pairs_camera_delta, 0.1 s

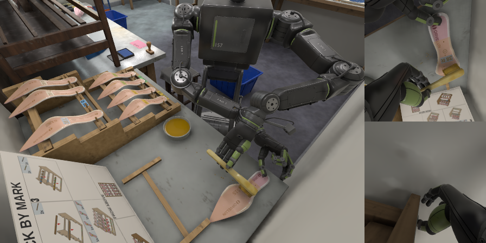R 307 178 603, -20 91 -37, 96 10 -28, 40, tips 14 19 125, 24 74 125, 6 74 125, -10 40 66, -22 39 59. L 138 133 538, -59 66 -46, 7 -53 -85, 4, tips 16 -41 122, 21 -58 126, 4 -61 125, -13 -60 120, -27 -65 110. Base. Camera 1387, -1 -67 -75

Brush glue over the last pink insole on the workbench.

R: position x=-1 y=+4 z=+4 rotation rx=+0.5 ry=+0.6 rz=-0.3 grip=+2 thumb thumb_x=+13 thumb_y=-2 thumb_z=+0 index index_x=+0 index_y=+0 index_z=+0 middle middle_x=+0 middle_y=+0 middle_z=+0 ring ring_x=+0 ring_y=+0 ring_z=+0 little little_x=+0 little_y=+0 little_z=+0 | L: position x=+0 y=+13 z=+17 rotation rx=+0.1 ry=+0.1 rz=-0.1 grip=-4 thumb thumb_x=+2 thumb_y=-18 thumb_z=-8 index index_x=-2 index_y=+15 index_z=-6 ring ring_x=+0 ring_y=+2 ring_z=-1 little little_x=+0 little_y=+0 little_z=+0 | base forward=+0 left=+0 turn_left=+0.0
